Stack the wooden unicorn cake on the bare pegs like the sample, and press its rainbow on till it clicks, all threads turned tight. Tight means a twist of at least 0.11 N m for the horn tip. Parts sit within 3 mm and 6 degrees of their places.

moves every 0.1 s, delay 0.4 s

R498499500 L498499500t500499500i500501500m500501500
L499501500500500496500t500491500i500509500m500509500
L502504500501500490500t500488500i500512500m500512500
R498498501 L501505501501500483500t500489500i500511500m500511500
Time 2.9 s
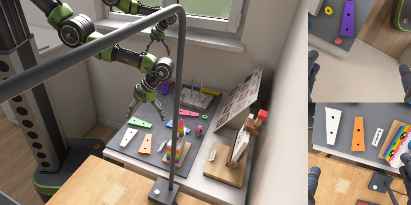C537 R493651435500600500600500495126t500425646i512574647m488574647e431566454 L507646588500600500400500505126t500575645i512426647m488426647e443561583

L500502501501500477500t500489500i500511500m500511500
L491494502502499474500t500489500i500511500m500511500
L481485504502498474500t500489500i500511500m500511500
L467492511502496482500t500489500i500511500m500511500
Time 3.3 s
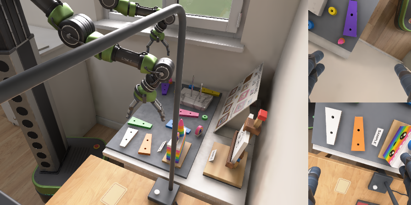C537 R493652435500600500600500495126t500425646i512574647m488574647e431566454 L509648588507600501400507505113t500566646i512436647m488436647e440564583

L454511519501493493500t500489500i500511500m500511500
L446530524500491502500t500489500i500511500m500511500
L442539524499489507500t500500499i500501500m500501500
L440541521499489509500t500489498i500508499m500508499
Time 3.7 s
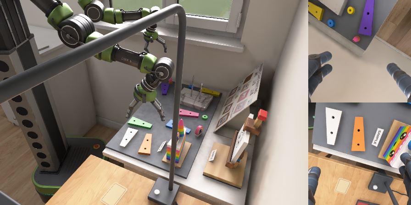C537 R493651435500600500600500495126t500425646i512574647m488574647e431566454 L506645589537593503407537504088t500553646i512448647m488448647e418581582

L438539518499489509500t500496500i500504500m500504500
R499501500499500495500 L436537515499490509500t500495500i500505500m500505500
R501504499497500488500 L434536512499490510500t500489499i500509499m500509499
R500501499495500481500 L434533509499490510500t500499500i500501500m500501500
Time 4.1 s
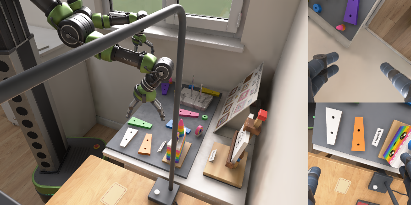C537 R493651435500600500600500495126t500425646i512574647m488574647e431566454 L486655597535594507407535493070t500544646i512457647m488457647e399589583

R497495500493500476500 L436530507499490509500t500501500
R492481498493501474500 L437528504499490508500t500505501
R489460491492502473500 L434527501499490509500
R486443481492504473500 L434525498499490509500
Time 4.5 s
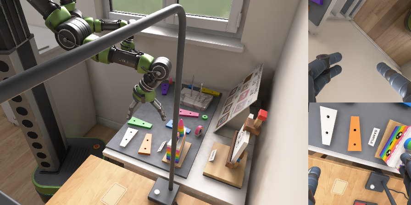C537 R494652435508600498600491495126t500425646i512574647m488574647e427570455 L463669602522597509405524480052t500534645i512465646m488465646e386593583

R483438474493505474500 L437521495499491509500
R481450472494505478500 L444517494499492508500
R484475478495504485500 L453514494499493506500
R489496486496503491500 L465510495499495505500
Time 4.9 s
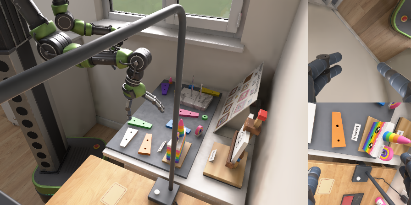C537 R492643433539591489592460496126t500425646i512574647m488574647e405585460 L439680604510599510406513468058t500538646i512463647m488463647e373594581

R495504494 L480505497
hold
R499500500500500499500
L499500500
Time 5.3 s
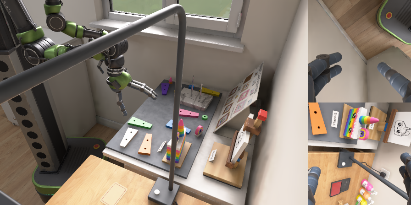C537 R486628424559578480579439495126t500425646i512574647m488574647e388591462 L419686602501600509409504459058t500538646i512463647m488463647e363593577

R498499500
hold
hold
R499499500 L499499500
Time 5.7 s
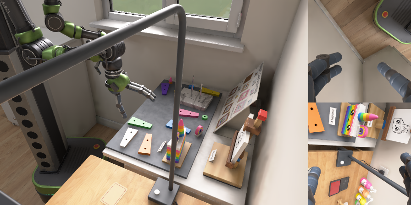C537 R486629423561576478577436495126t500425646i512574647m488574647e385591463 L416687601498600509409502458058t500538646i512463647m488463647e361593576

R499499500
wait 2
B501501498
B506504491
B514508479
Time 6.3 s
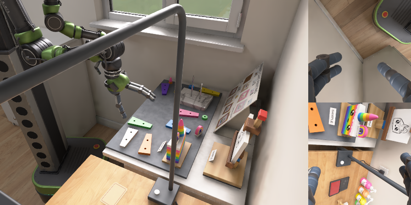C537 R486629423561576478577436495126t500425646i512574647m488574647e385592463 L416687601498600509409502458058t500538646i512463647m488463647e361593576

L501501501500499500500 B522513466
B530518455
B537522445
L502501502 B542524437
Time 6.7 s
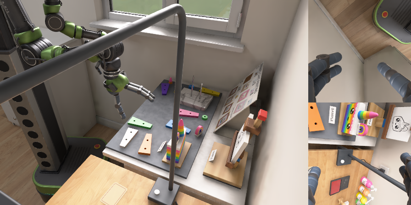C537 R485629421561576477577436494126t500425646i512574647m488574647e385592463 L419687601499600509409503459058t500538646i512463647m488463647e362593576

B546526431
B549527427
B550527425
B549526426
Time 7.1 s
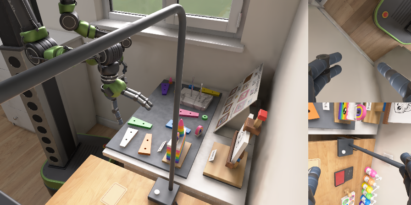C537 R482629409557576468575436482126t500425646i512574647m488574647e390591465 L444687597500600509404503473058t500538646i512463647m488463647e382593581

B547526429
B544525434
B539522441
B533519449
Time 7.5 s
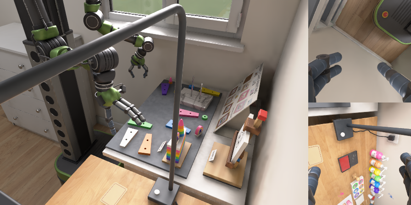C537 R476629392548576456569436466126t500425646i512574647m488574647e398591468 L481687584502600509400502495058t500538646i512463647m488463647e415593582

B526515459
B518511471
B510507484
hold
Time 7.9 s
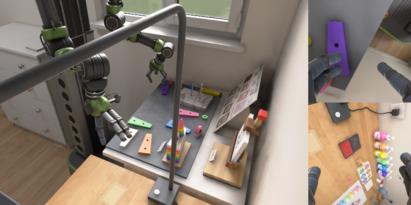C537 R468629379539576448561436453126t500425646i512574647m488574647e405592468 L509687566503600508401502514058t500538646i512463647m488463647e446593576

hold
hold
hold
hold
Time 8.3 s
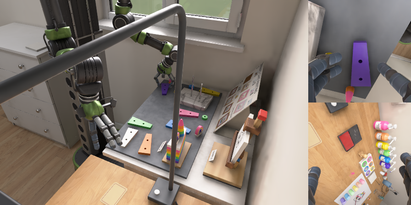C537 R463629374535576445557436449126t500425646i512574647m488574647e408592468 L519687557504600508402502522058t500538646i512463647m488463647e459593572

hold
hold
hold
hold
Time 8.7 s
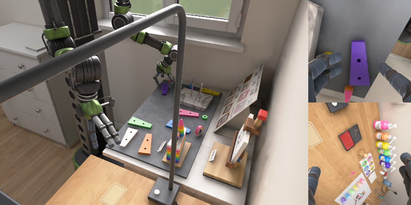C537 R462629375535576445557436449126t500425646i512574647m488574647e408592468 L518687558504600508402503522058t500538646i512463647m488463647e459593572

hold
hold
hold
L496514500
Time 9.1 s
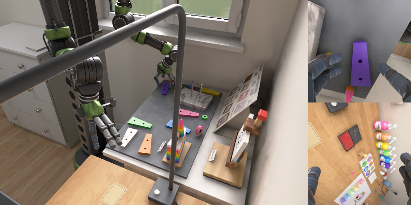C537 R463629374535576445558436449126t500425646i512574647m488574647e408592468 L518687558504600508402502522058t500538646i512463647m488463647e459593572

L493526500
L493524500
L496512501
L499503501
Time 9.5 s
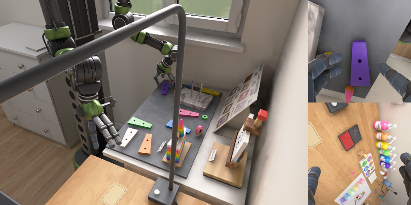C537 R463629374535576445557436449126t500425646i512574647m488574647e408592468 L518687558504600508402502522058t500538646i512463647m488463647e459593572

hold
hold
hold
hold
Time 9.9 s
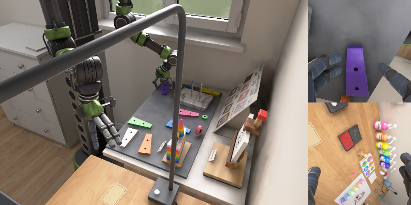C537 R463629374535576445557436449126t500425646i512574647m488574647e408592468 L516694557504600508402502522058t500538646i512463647m488463647e461593571

hold
L500500500
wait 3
L503499499
L507499498
L507499498
L503500499
hold
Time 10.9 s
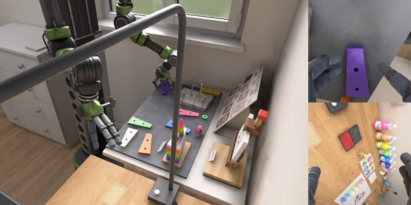C537 R463629374535576445557436449126t500425646i512574647m488574647e408592468 L517695557504600508402502522058t500538646i512463647m488463647e461593571

hold
hold
hold
L499508501t500496500i500504500m500504500
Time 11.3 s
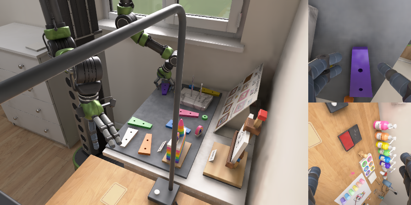C537 R463629374535576445557436449126t500425646i512574647m488574647e408592468 L519694556504600508402502522058t500538646i512463647m488463647e463593571

L499515501i500502500m500502500
L500517501t500490498i500507499m500507499
L500513501t500497500i500503500m500503500
L500508501t500495500i500505500m500505500
Lt500497501i500504501m500504501
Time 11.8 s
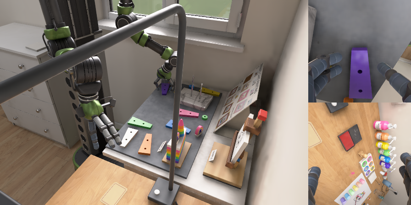C537 R463629374535576445557436449126t500425646i512574647m488574647e408592468 L518696557504600508402502522055t500537646i512464647m488464647e464593571

Li500505500m500505500
Lt500487497i500509498m500509498
L500501500t500474490i500519494m500519494
Lt500471489i500521494m500521494
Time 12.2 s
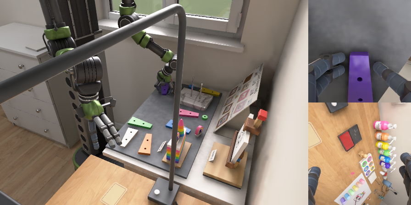C537 R463629374535576445557436449126t500425646i512574647m488574647e408592468 L519700557504600508402502522045t500531645i512469646m488469646e467594569

Lt500475489i500521493m500521493
Lt500482493i500517495m500517495
L499498501
L499494501500502500500
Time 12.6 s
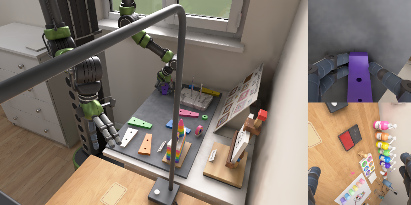C537 R463629374535576445557436449126t500425646i512574647m488574647e408592468 L519701557504600508402502522028t500521643i512476645m488476645e467594569

L500481501500508500500
L501466500500517500500
L503450499500531500500
L507440498500544500500t500480493i500517495m500519494
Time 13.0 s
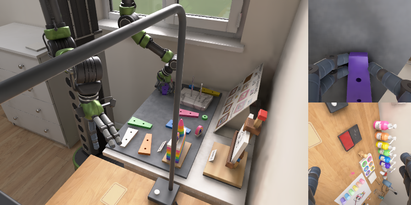C537 R463629374535576445557436449126t500425646i512574647m488574647e408592468 L519700557504600508402502522027t500521643i512477645m488476645e467594569

L514435495500552500500t500477490i500520493m500521492
L521435493501556500500t500474488i500522492m500524491
L529438490501557500500t500473487i500523491m500525490
L536442488501557500500t500471486i500525490m500527489
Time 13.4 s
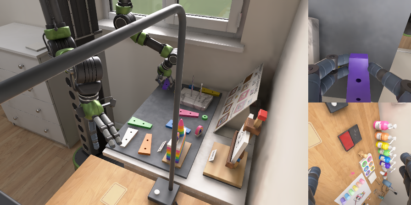C537 R463629374535576445558436449126t500425646i512574647m488574647e408592468 L520687556506600506412503547026t500521643i512478645m488477645e461593572

L542447485501557500500
L546453484501556500500
L546459484501552499500
L542465486500547499500
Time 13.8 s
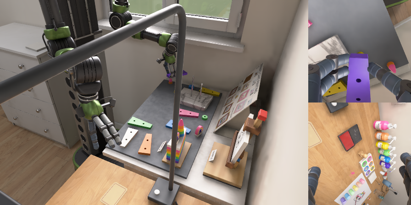C537 R463629374535576445557436449126t500425646i512574647m488574647e408592468 L528664553509600500462503592026t500520643i512478645m488477645e455592576

L535471489500539499500
L527477491500530499500
L516486495500518499500
L507493498
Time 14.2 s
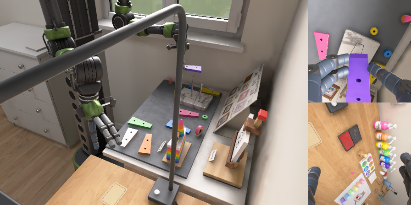C537 R463629374535576445557436449126t500425646i512574647m488574647e408592468 L545648547507600495529503596026t500520643i512478645m488477645e459593575

L501498500500502500500
hold
L499500501
R499500501 L499501501500500499500
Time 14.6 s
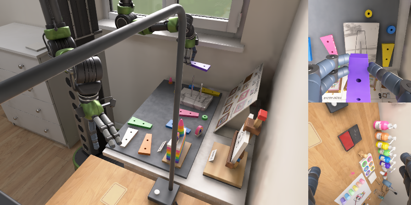C537 R463629374535576445557436449126t500425646i512574647m488574647e408592468 L554640543505600493560503580026t500520643i512478645m488477645e463593572

R499504501e500505499 L499505501e500505500
R499512501e500513499 L499513501e500513500
R499521501e500521500 L499521501t500472487e501521500
R500527501e500524500 L499527501e501525500
R500529500e500525500 L499528501e501525500
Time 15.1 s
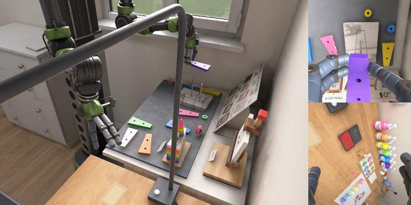C537 R463629374535576445557436449126t500425646i512574647m488574647e408592468 L554640543505600493560502580026t500520643i512478645m488477645e464593572

R500526500e500525500 L499525501t500477491i500521493m500523492e501525500
R499518501e501524499 L499518501t500481493i500517494m500519493e501524499
L499509501
R499502501
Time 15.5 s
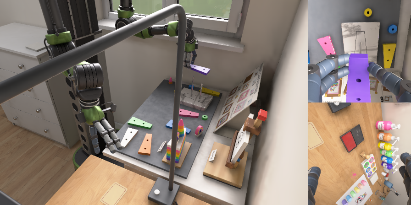C537 R463636374535576445557436449126t500425646i512574647m488574647e408598468 L554647543506600493560502580026t500520643i512478645m488477645e463599572

hold
hold
hold
L498502501497498499500
